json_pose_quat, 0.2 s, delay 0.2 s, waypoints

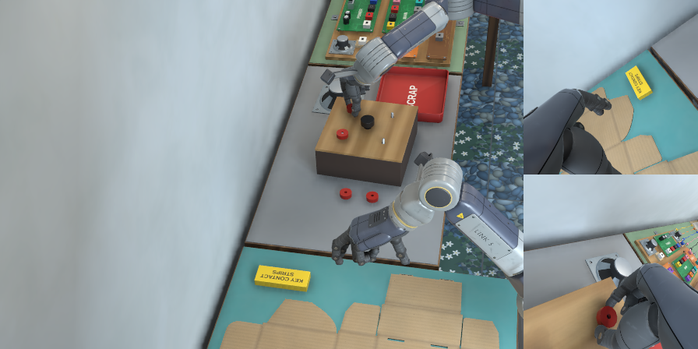R 587 -170 98, 1 0 -100, 45 -90 1, 14, tips 15 26 124, 15 67 126, 6 43 74, -10 41 66, -21 39 59. L 501 358 163, 0 0 -100, -100 0 0, 96, tips 15 12 123, 23 -106 124, 6 -106 125, -10 -40 66, -21 -39 60. Base. Camera 424 1342 1288, 19 -71 -67, -98 -17 -10
{"right": {"position": [0.587, -0.170, 0.098], "rotation": [0.002, 0.973, 0.229, 0.004], "gripper": 0.014, "thumb": [0.015, 0.026, 0.124], "index": [0.015, 0.067, 0.126], "middle": [0.006, 0.043, 0.074], "ring": [-0.010, 0.041, 0.066], "little": [-0.021, 0.039, 0.059]}, "left": {"position": [0.501, 0.358, 0.163], "rotation": [0.001, 0.707, -0.707, 0.000], "gripper": 0.096, "thumb": [0.015, 0.012, 0.123], "index": [0.023, -0.106, 0.124], "middle": [0.006, -0.106, 0.125], "ring": [-0.010, -0.040, 0.066], "little": [-0.021, -0.039, 0.060]}, "base": [0.000, 0.000, 0.000]}

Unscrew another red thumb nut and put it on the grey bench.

{"right": {"rotation": [0.003, 0.920, 0.393, 0.000], "gripper": 0.000, "thumb": [0.015, 0.034, 0.122], "index": [0.016, 0.057, 0.123], "middle": [0.006, 0.043, 0.073], "ring": [-0.010, 0.041, 0.065], "little": [-0.021, 0.039, 0.058]}, "left": {"position": [0.500, 0.358, 0.163], "ring": [-0.010, -0.040, 0.067], "little": [-0.022, -0.039, 0.060]}}
